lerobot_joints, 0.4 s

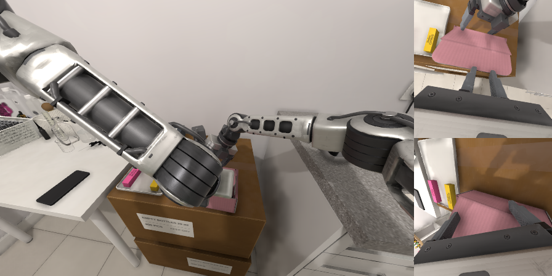R joints 92 12 -109 65 -57 54 -153, 531 40 817, -1 49 -87, 24 -85 -48, 110. L joints 123 16 -112 134 71 -72 116, 358 24 913, 57 -7 -82, -12 -99 0, 30. Torso joints 314. Base. Camera 127 8 1207, 83 7 -55, 9 -100 0
{"right_j1.pos": 92.2, "right_j2.pos": 12.2, "right_j3.pos": -108.6, "right_j4.pos": 65.2, "right_j5.pos": -57.4, "right_j6.pos": 53.6, "right_j7.pos": -152.7, "right_grip.pos": 100, "left_j1.pos": 123.0, "left_j2.pos": 15.8, "left_j3.pos": -112.0, "left_j4.pos": 134.1, "left_j5.pos": 70.6, "left_j6.pos": -72.0, "left_j7.pos": 115.6, "left_grip.pos": 27, "t1.pos": 314.1, "forward.pos": 0.0, "left.pos": 0.0, "turn_left.pos": 0.0}

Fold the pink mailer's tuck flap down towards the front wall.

{"right_j1.pos": 92.1, "right_j2.pos": 12.1, "right_j3.pos": -108.5, "right_j4.pos": 65.4, "right_j5.pos": -57.0, "right_j6.pos": 54.0, "right_j7.pos": -152.2, "right_grip.pos": 100, "left_j1.pos": 115.5, "left_j2.pos": 9.5, "left_j3.pos": -120.7, "left_j4.pos": 135.4, "left_j5.pos": 52.8, "left_j6.pos": -75.4, "left_j7.pos": 128.8, "left_grip.pos": 27, "t1.pos": 312.3, "forward.pos": 0.0, "left.pos": 0.0, "turn_left.pos": 0.0}
